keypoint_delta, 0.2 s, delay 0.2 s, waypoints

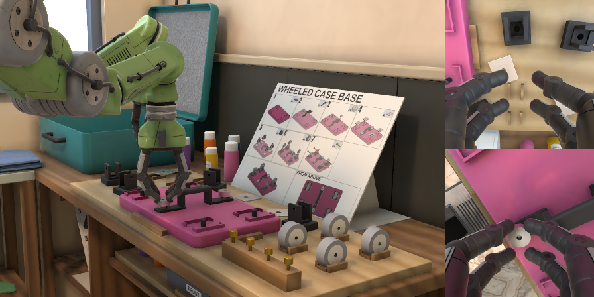R -119 323 1216, 0 100 0, 99 0 12, 9, tips 18 -13 147, 18 12 147, -18 13 147, -18 -13 146. L -173 269 1492, 0 100 0, -54 0 84, 24, tips 19 20 146, 18 -20 147, -18 -20 147, -18 20 147. Base. Camera 404, 0 19 98, 100 0 0

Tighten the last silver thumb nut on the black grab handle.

R500506499498500490502500508t500501500i500501500m500500500r500500500 L501500500498501504502501496t500501500i500499500m500500500r500500500 B500500500
